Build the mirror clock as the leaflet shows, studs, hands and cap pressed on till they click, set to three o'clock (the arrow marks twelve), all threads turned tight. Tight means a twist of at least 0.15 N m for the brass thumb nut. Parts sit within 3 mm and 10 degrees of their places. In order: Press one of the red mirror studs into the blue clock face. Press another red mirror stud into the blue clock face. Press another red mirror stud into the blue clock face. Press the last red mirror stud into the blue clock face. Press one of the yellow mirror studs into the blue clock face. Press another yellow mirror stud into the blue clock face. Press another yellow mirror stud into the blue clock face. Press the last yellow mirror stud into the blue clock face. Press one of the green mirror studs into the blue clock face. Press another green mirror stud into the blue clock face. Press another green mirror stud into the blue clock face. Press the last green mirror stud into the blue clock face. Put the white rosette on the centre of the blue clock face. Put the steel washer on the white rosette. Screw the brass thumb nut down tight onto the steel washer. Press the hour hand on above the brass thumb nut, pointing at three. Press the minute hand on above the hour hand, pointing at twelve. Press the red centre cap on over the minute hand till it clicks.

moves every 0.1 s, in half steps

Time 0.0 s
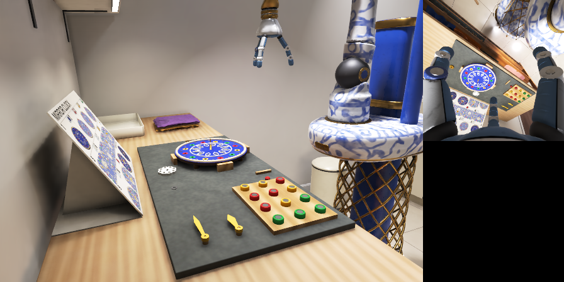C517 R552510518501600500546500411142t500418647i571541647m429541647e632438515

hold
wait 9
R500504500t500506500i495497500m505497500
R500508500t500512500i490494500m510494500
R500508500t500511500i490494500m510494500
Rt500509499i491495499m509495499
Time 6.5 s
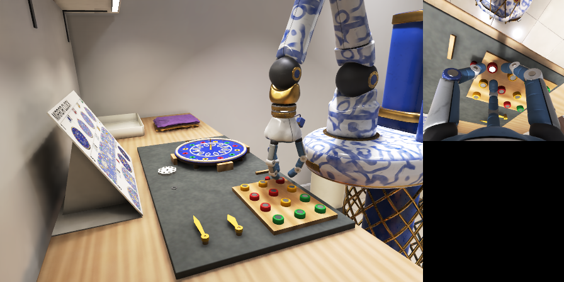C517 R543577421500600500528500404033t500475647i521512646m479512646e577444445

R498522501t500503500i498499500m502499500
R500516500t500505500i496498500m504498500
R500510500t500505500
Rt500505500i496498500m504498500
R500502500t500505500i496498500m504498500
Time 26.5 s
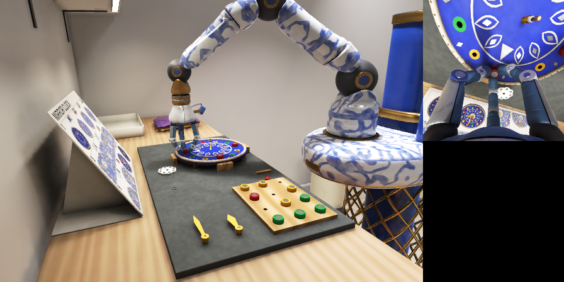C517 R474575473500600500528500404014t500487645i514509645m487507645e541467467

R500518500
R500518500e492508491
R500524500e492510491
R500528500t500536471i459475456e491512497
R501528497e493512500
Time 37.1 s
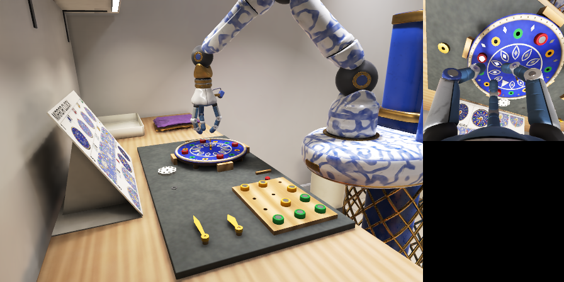C517 R493564493500600500528500404033t500475647i521512646m479512646e556454471

R548488403
R549496400
R549500400
R549500397
R549500397
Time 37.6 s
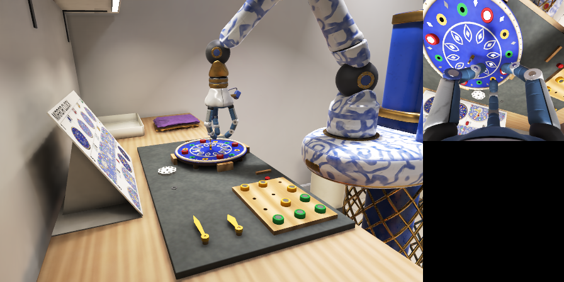C517 R505562467500600501528501404033t500476647i521512646m479512646e567447461

R549500400
R549500400
R550500399
R550498399
R550500399
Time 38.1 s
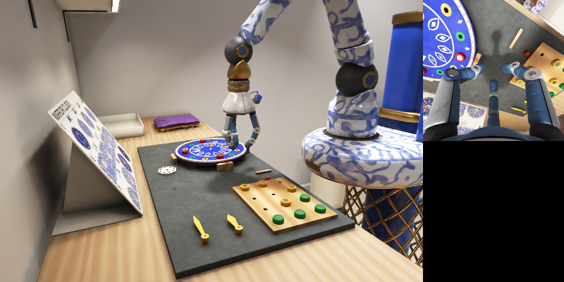C517 R519562440500600501528501404033t500476647i521512646m479512646e576443454

R549506400
R546516404
R539536421
R529552442497500499500
R515550468
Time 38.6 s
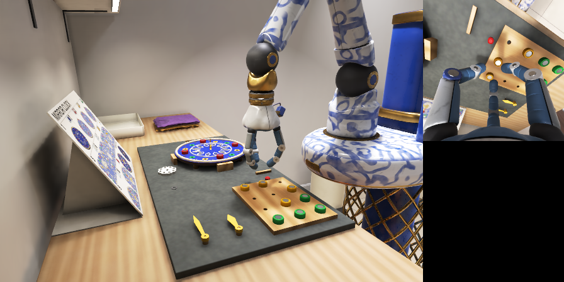C517 R529569418500600501528501404033t500476647i521513646m479512646e575445445

R507538488
R502520499
hold
hold
R500500500
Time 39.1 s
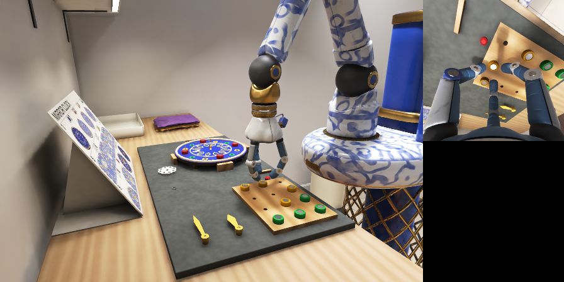C517 R530574417500600500528500404033t500476647i521513646m479512646e572447443

R500502500
R500510500
R501518502
R501522502
R500522500t500503500i499499500m502498500
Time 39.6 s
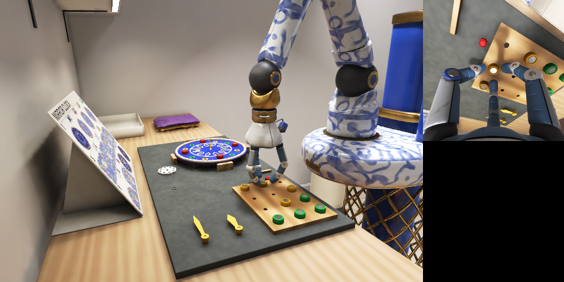C517 R530578417500600500528500404033t500476647i521512646m479512646e570448442

R500518500t500506500i497498500m504497500
R500512500
Rt500506500i496498500m504498500
Rt500505500i496498500m504498500
Rt500506500i496498500m504498500
